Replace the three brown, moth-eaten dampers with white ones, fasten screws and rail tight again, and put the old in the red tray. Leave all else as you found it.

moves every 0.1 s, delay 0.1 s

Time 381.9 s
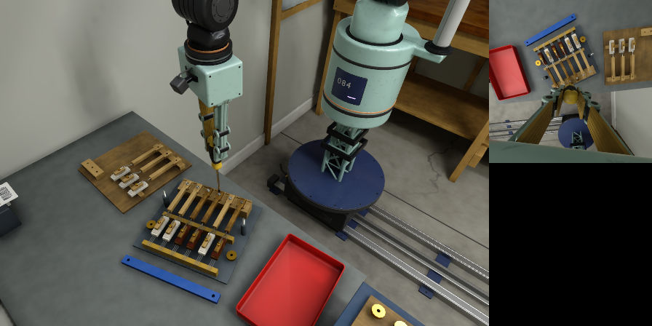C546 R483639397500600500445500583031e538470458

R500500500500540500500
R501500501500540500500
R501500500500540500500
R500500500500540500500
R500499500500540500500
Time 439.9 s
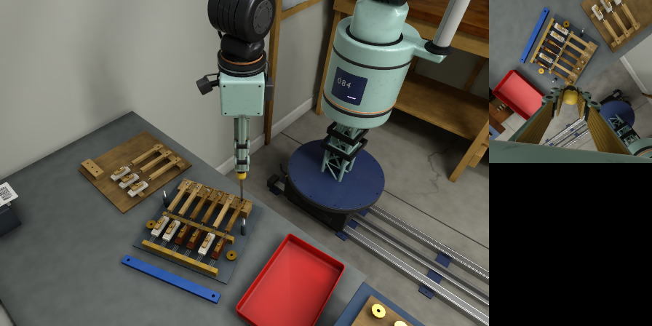C546 R498641391500600500490500600031e546469453

R500502500500460501500
R500502500500460500500
R500502500500459500500
R500502500500459501500
R500502500500460501500
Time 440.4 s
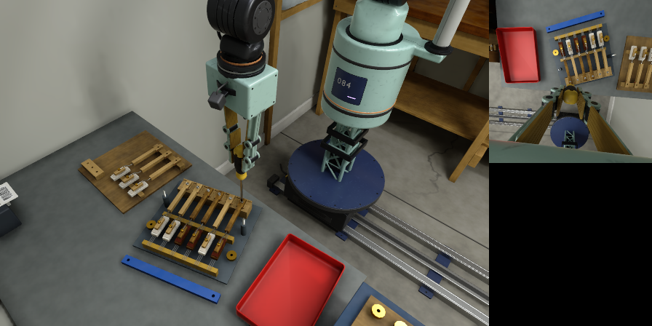C546 R498641391501600500423500564031e546469453

R500502499500460500500
R500502499500460500500
R501502500499460501500
R501502500499460501500
R500502500500460500500
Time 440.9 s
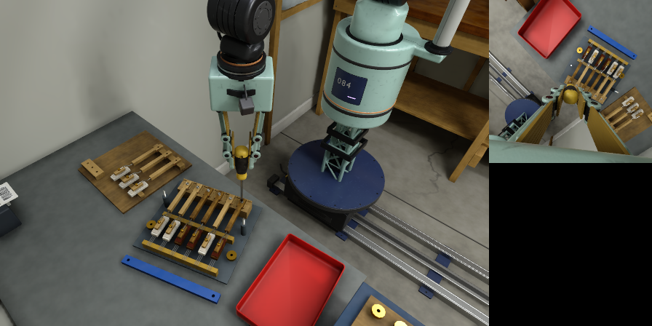C546 R498641390500600500400500493031e546469453

R500502499500460500500
R501502500499460501500
R501502501499459501500
R500502500500459500500
R500502500500460500500
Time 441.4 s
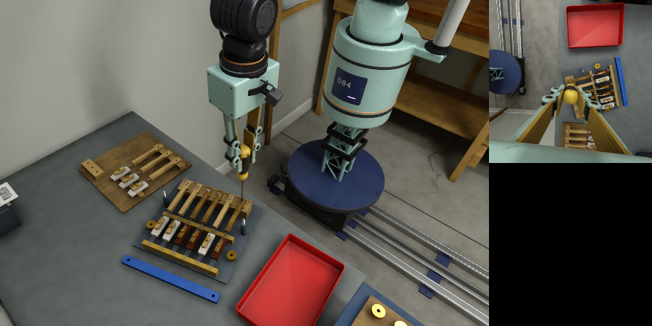C546 R499641390500600500434500425031e547469453

R501502500499460501500
R501502500499460501500
R500502500500460500500
R500502500500460500500
R500502501499460500500
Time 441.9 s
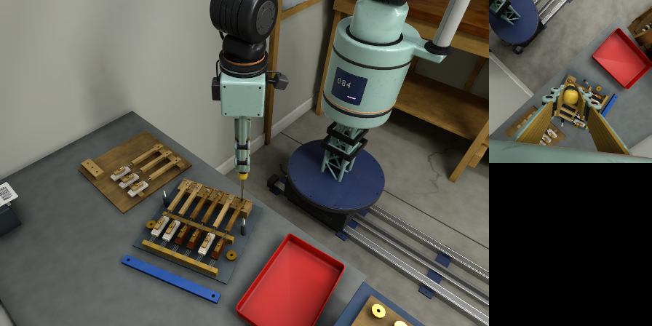C546 R499641390500600500505500400031e547469453

R500502500499460500500
R500502500500463500500
R500502500500478500500
hold
R500502500499499500500
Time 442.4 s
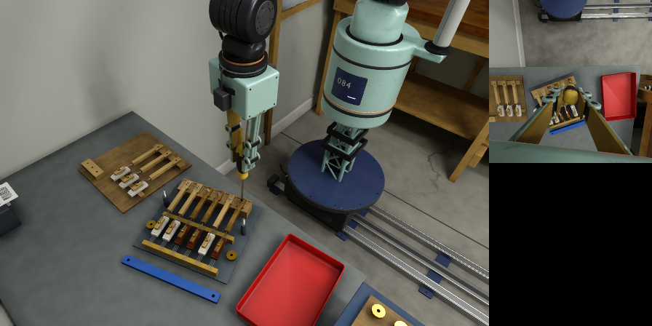C546 R499641391500600500565500424031e547469453

hold
hold
R500497499
R500493500500503500500
R500493500499517500500
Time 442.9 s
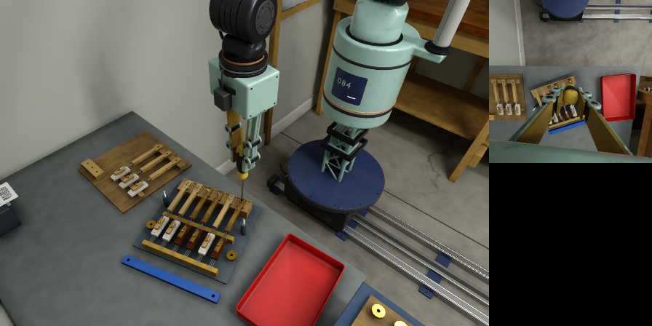C546 R499641391500600500565500424031e547469453

R500498500499533500500
R500500499500539500500
R500499499501539500500
R500499500501539500500
R500500500500540500500
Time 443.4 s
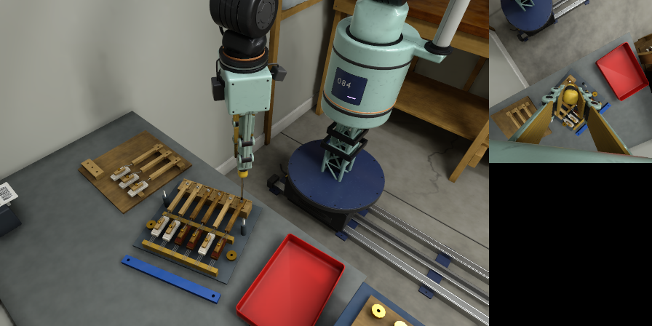C546 R499639390500600500514500401031e548468454

R500500500499540500500
R499500500500539500500
R499500500500539500500
R499500499500540500500
R500500500500540500500
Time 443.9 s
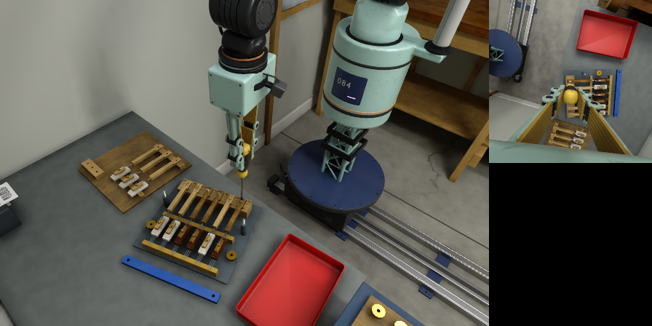C546 R499639390500600500442500419031e547468454

R500500500500540500500
R500500500500540500500
R500499500500540500500
R500500501500539500500
R500500501500539500500
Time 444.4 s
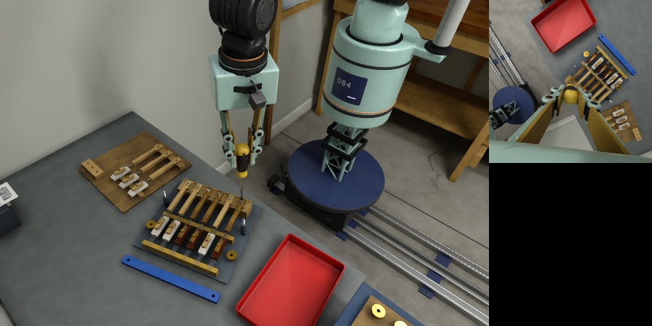C546 R499639390500600500401500484031e547468454

R499500500500540500500
R499499500500540500500
R500500501500540500500
R500500501500539500500
R500500500500539500500
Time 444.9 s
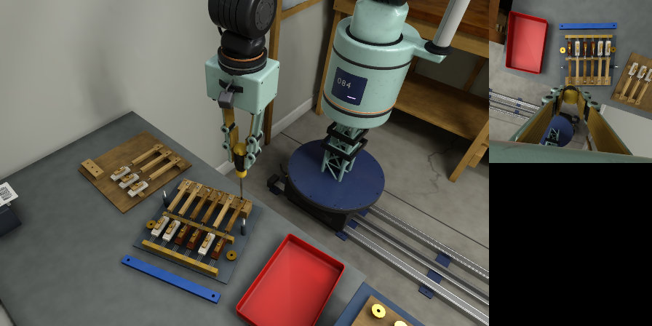C546 R498639391500600500418500557031e547468454

R500499500500540500500
R500500501500540500500
R501500501499540500500
R501500500499539500500
R500499500500540500500
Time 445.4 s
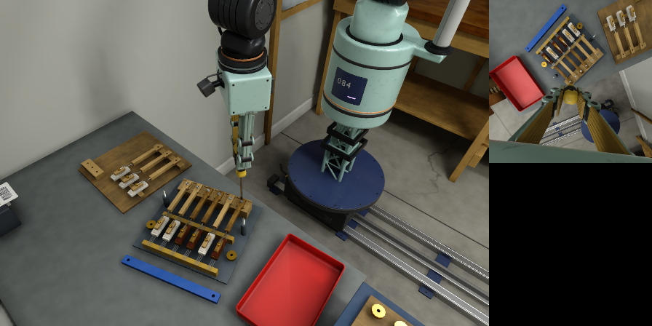C546 R498639391500600500481500598031e547468454

R500500500500540500500
R500500500500539499500
R501499500500540500500
R500500500500540500500
R501500500500539500500
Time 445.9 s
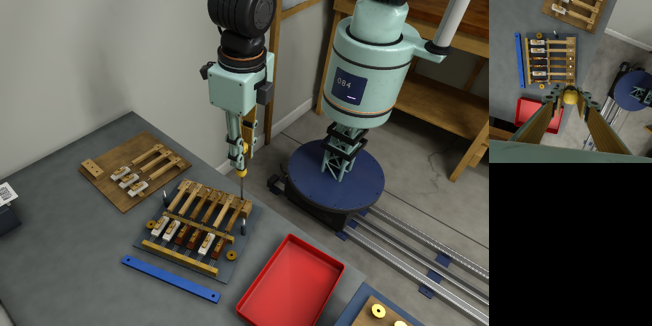C546 R499639391500600500556500583031e547468454

R500500500500536500500
R501499500500521500500
hold
R500500500
R500500500500500500500
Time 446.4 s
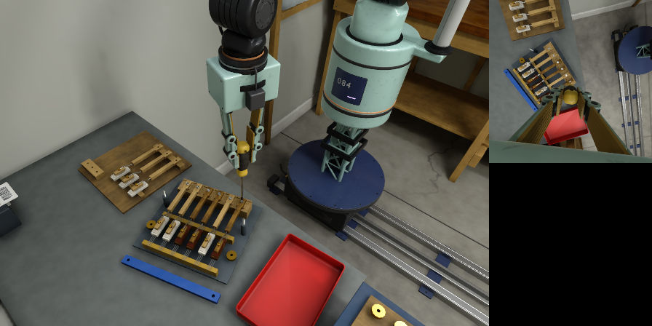C546 R499639391500600500588500547031e547468454

hold
R500500500
R499501500
R499503500500501500500
R500505500
R500506500500496500500
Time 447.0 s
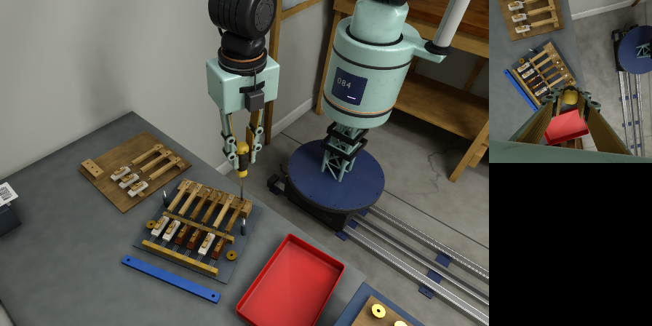C546 R499640391500600500589500546031e547468454

R500504500500481500500
R500502500500467500500
R500502500500461500500
R499502500500459500500
R499502500500459500500
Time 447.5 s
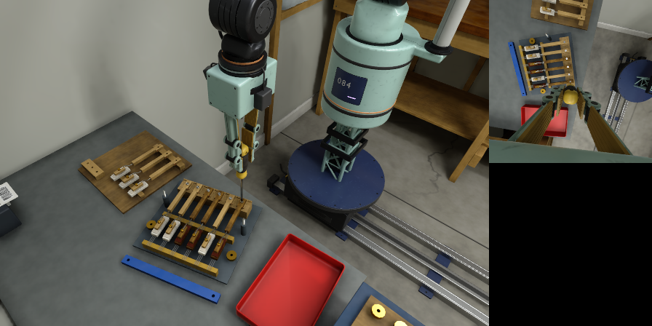C546 R499641391500600500555500583031e547469453

R500502500500460500500
R500502500500460500500
R500502500500460500500
R500502499500460500500
R500502499500459500500
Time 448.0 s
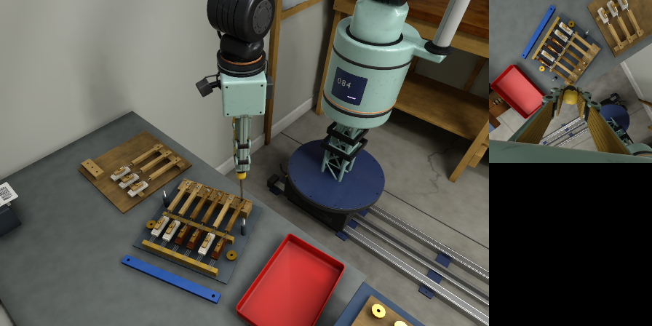C546 R498641391500600500481500598031e546469453

R500502499500459500500
R500502500500460500500
R501502500499460501500
R501502500500460501500
R500502500500460500500
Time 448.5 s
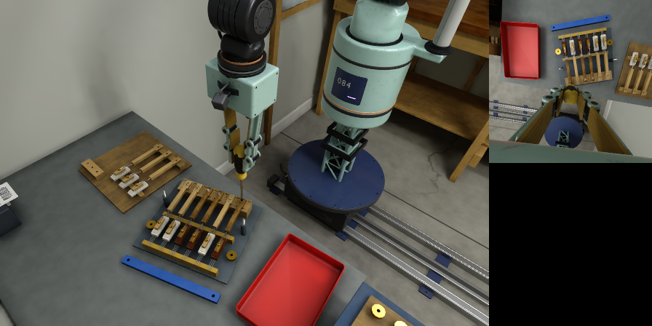C546 R498641391500600500418500557031e546469453

R500502500500459500500
R500502500500459500500
R501502500500460501500
R500502499500460500500
R500502500500460500500
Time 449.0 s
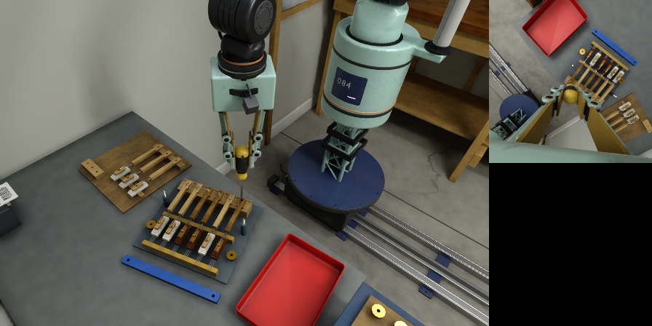C546 R499641390500600500401500483031e547469453

R500502500500460500500
R501502500500460501500
R501502500500460501500
R500502500500460501500
R500502501500459500500
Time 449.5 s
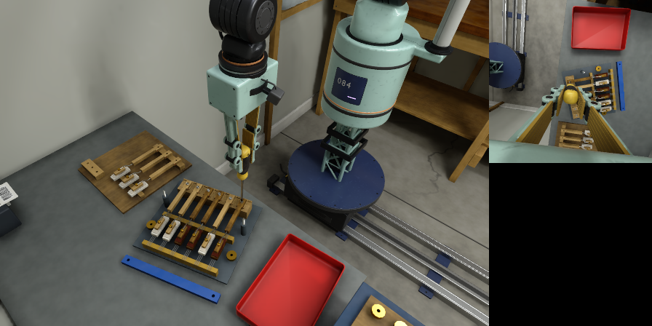C546 R499641390500600500441500419031e547469453

R500502501500459500500
R500502500500460501500
R501502500500461501500
R500502500500460501500
R500502500500460500500
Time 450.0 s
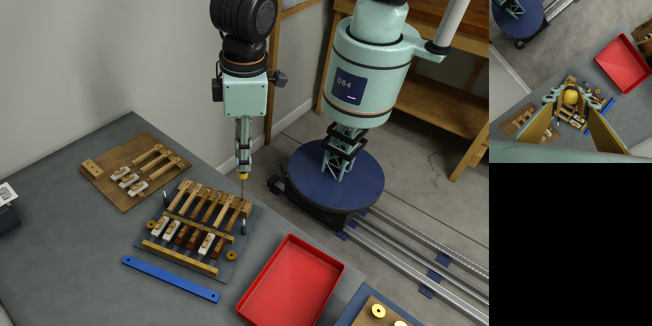C546 R499641390500600500514500401031e547469453

R500502501500460500500
R500502501499465500500
R500502500499481500500
R499502499500494500500
hold
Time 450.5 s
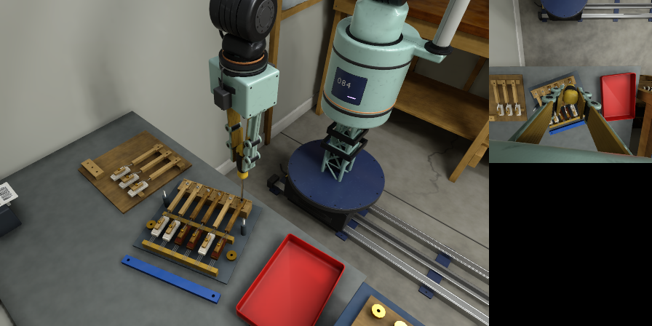C546 R499641391500600500565500424031e547469453

hold
R500497500
R500493500499503500500
R500493500500517500500
R500497500500533500500
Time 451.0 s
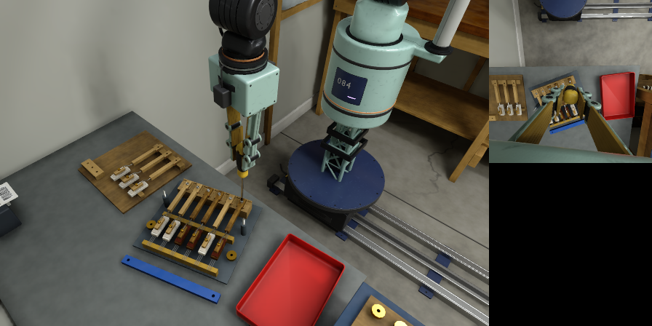C546 R499639391500600500561500421031e547468454

R500500499500540500500
R500500500500540500500
R500500499500539500500
R500500500500539500500
R499499500500540500500
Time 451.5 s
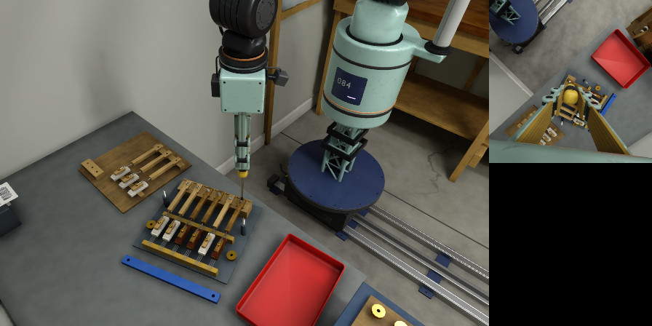C546 R499639390500600500490500400031e547468454

R499499500500540500500
R500500499500540500500
R500500500500540500500
R499500500500540500500
R499500500500540500500
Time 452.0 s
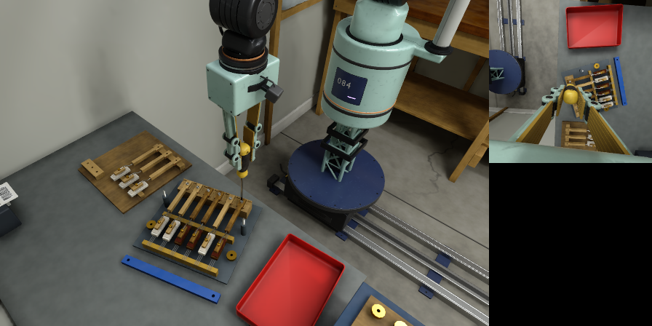C546 R499639390500600500423500436031e547468454

R500500500500540500500
R500500500500539500500
R500500501500540500500
R500500501500540500500
R500499500500540500500
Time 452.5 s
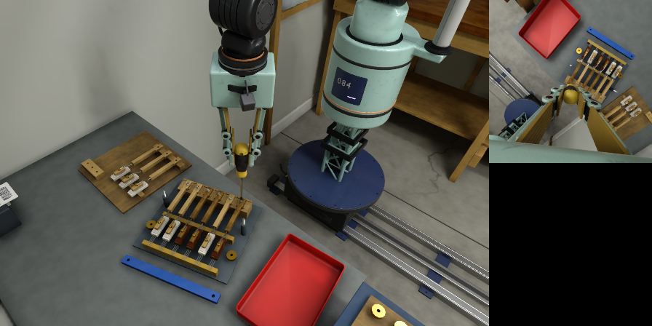C546 R498639390500600500400500508031e547468454

R500499500500540500500
R500500500500540499500
R500500501500540499500
R499500501500540500500
R500500500500532500500
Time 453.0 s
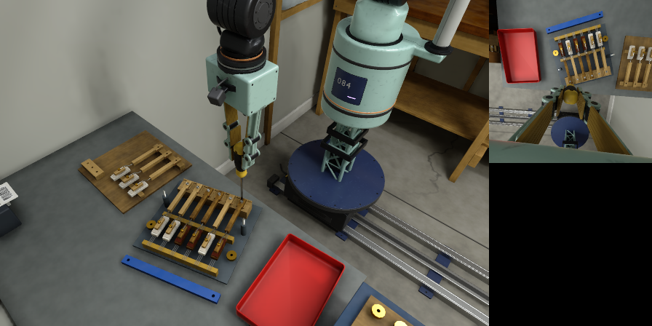C546 R498639391500600500435500576031e547468454

R500500500500516500500
hold
hold
R501501500
R501503501500500501500
R501505501
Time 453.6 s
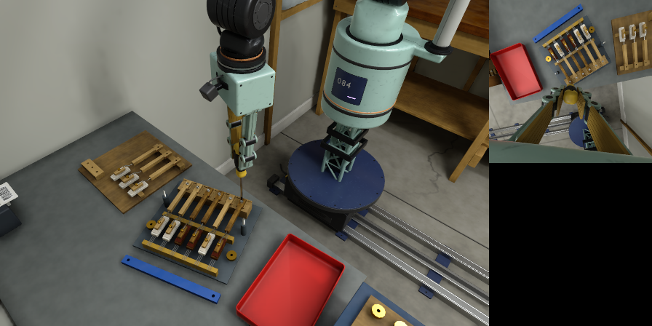C546 R498639391500600500453500588031e547468454

R500506500499498500500
R500504500500484500500
R500502500501469500500
R500502499501462500500
R499502499501460500500
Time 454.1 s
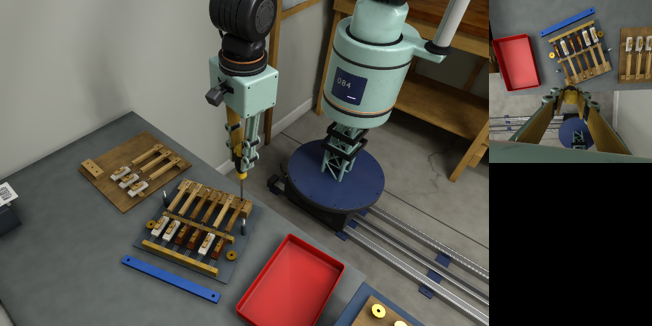C546 R499641391500600500433500575031e547468453

R500502500500460500500
R500502500500459500500
R500502500500459500500
R500502499500460500500
R501502499500460500500
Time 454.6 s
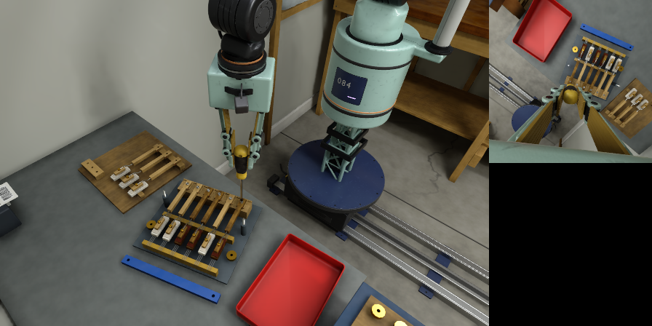C546 R498641390500600500400500506031e546469453

R501502499500459500500
R501502499500459500500
R501502500500460500500
R500502500500459500500
R500502500500459500500
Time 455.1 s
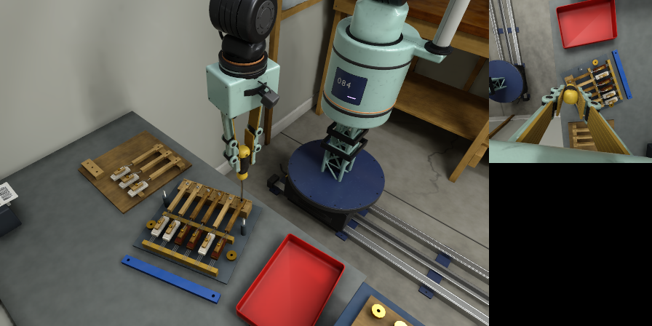C546 R499641390500600500424500435031e547469453

R500502500500460499500
R501502500500460500500
R501502501500460500500
R501502501500459500500
R500502501500459499500
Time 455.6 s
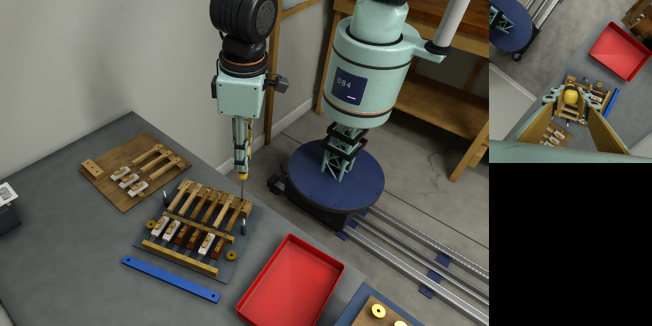C546 R499641390500600500484500401031e547469453

R500501500500460499500
R500501500500460500500
R501501500500466500500
R500501500500482500500
hold
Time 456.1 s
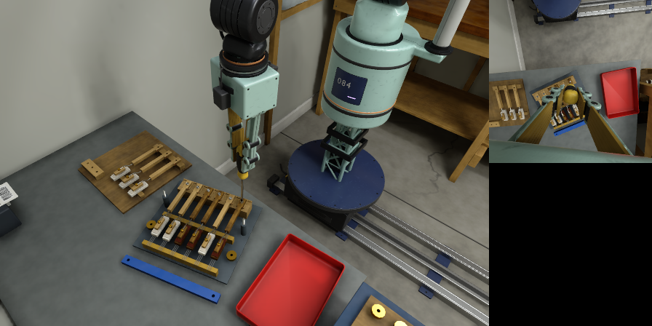C546 R499641390500600500562500421031e547469453

hold
hold
R500492501500503500500
R498483502500507500500
R491475508499518501500
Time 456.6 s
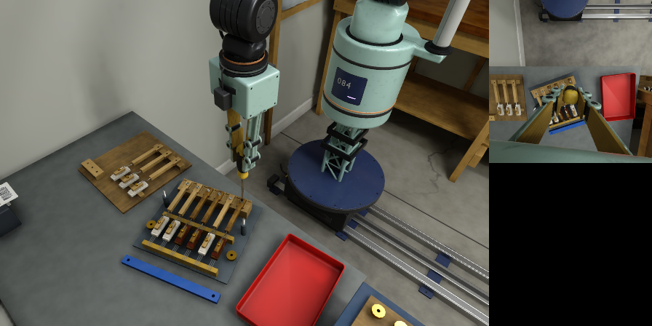C546 R499640391500600500564500423031e547468454

R481475515499530502500
R470484526499535502500
R460494533500535502500
R455500537500536502500
R455500537501536503500
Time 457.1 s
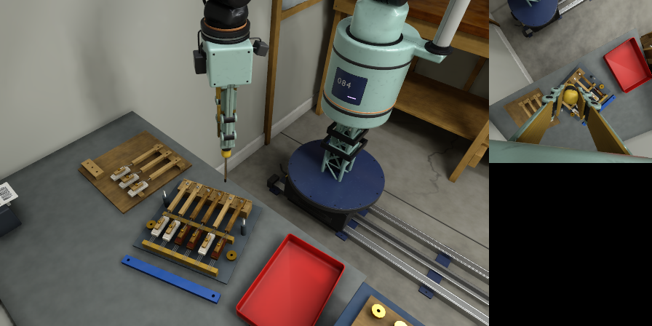C546 R489631399497600499522499403031e545463464

R455500537502536504500
R455500537503536504500
R455500537503536504500
R456500537503536504500
R456500537503536504500
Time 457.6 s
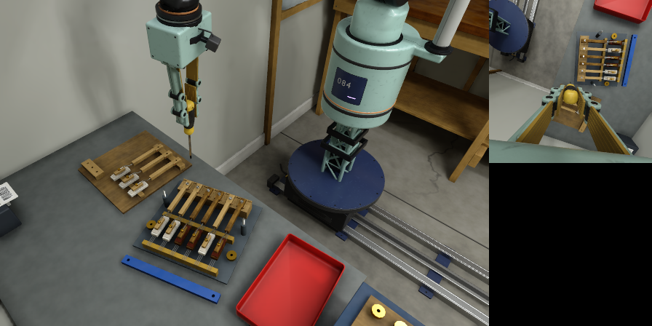C546 R461630421495600504448500415031e532465473

R455500537504536503500
R454500537504536503500
R454501538504536503500
R455501538504536503500
R456501537504536502500
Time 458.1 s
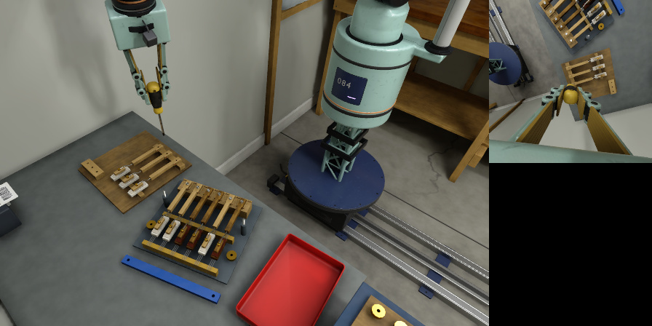C546 R436630442497599512405501469031e517472480

R457502535504535501500
R460506532504535501500
R470519524504536501500
R481532515503534501500
R492538506503529501500
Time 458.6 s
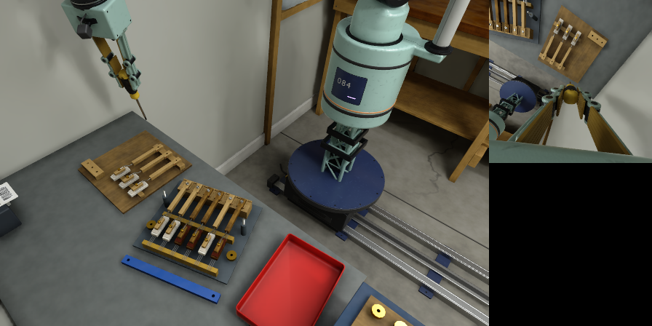C546 R415634460509598516407502538031e498487487

R499535502502522501500
R500527499501512501500
R500519499
R500509499
hold
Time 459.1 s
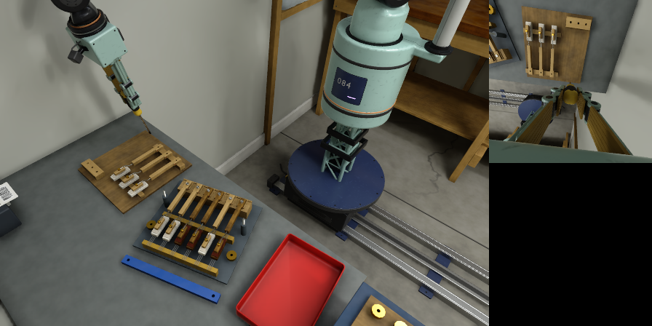C546 R413651462514598516426500567031e489499486

hold
R500500500
R500501500
R500504500
R500507500500500500505
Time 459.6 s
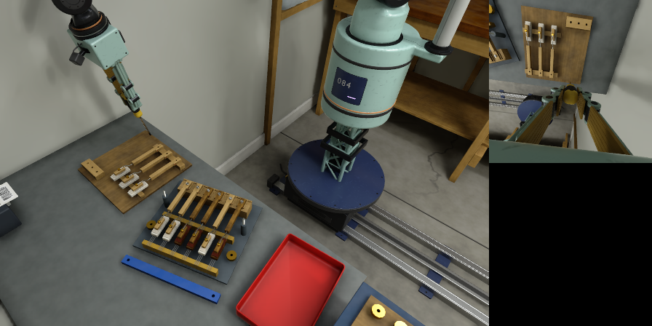C546 R413652462514598516425500567031e489499486

R500506500
R499502499
R497502496
R494504491499500501500
R491506488498500502500
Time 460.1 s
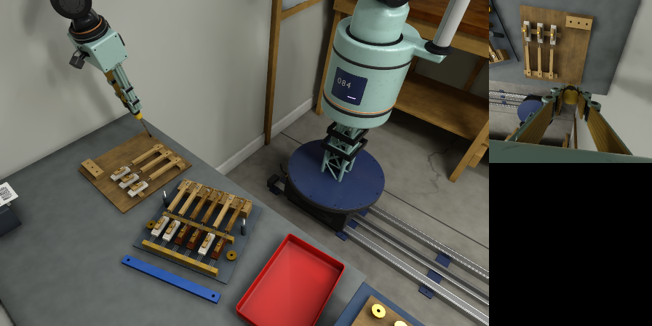C546 R412653461514598516425500567031e488502486

R488507486
R486510485497500502500
R486513485496500503500
R486515485496500504500
R485517484496500504500
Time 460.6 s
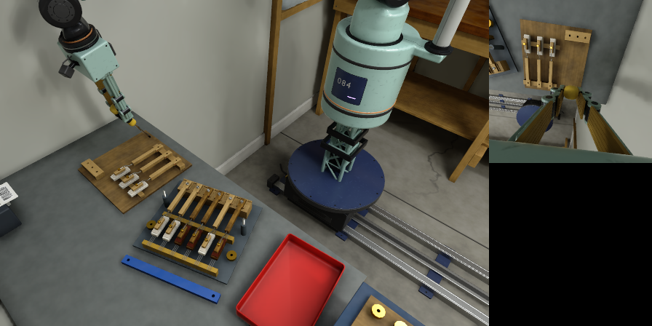C546 R406657453512598513425500567031e485508482

R486520485497500503500
R487521486496500504500
R488524487496500504500
R490524489496500504500
R491525491496500504500
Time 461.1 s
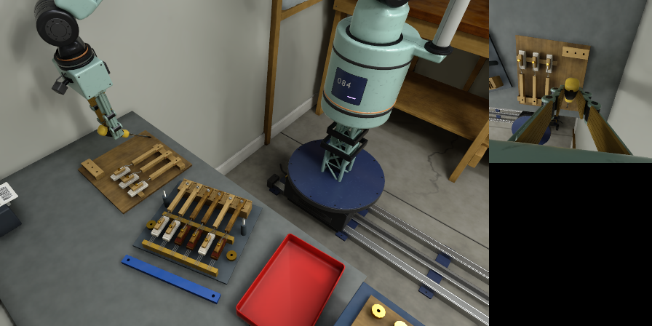C546 R399668445508599508425500567031e481517479

R494525494496500504500
R496524495496500504500
R497523497496500504500
R498522499497500503500
R499520500498500502500
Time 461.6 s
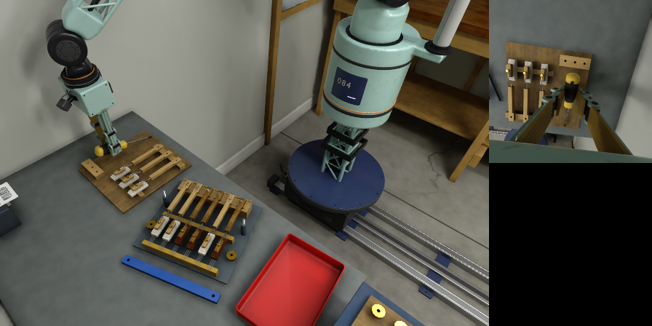C546 R395681441502600503425500566031e478524478

R499516500498500502500
R500512500
R501507500
R500503500
hold
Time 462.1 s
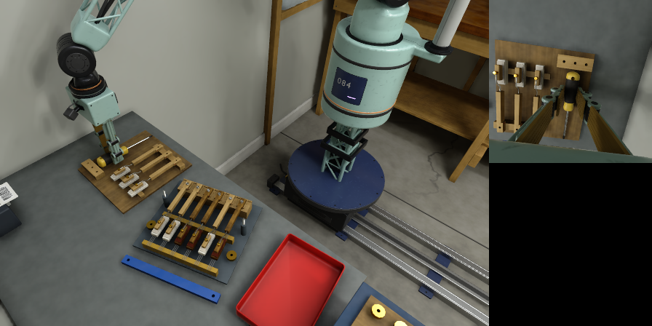C546 R395689441500600500425500566031e476527478

hold
R500501500500500500519
hold
hold
hold
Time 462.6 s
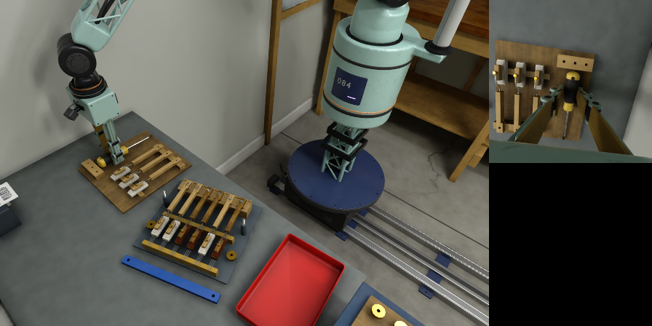C546 R395690441500600500425500566041e476527478

hold
hold
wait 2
R500492500
R500482500500500500497
R501470500500499500500
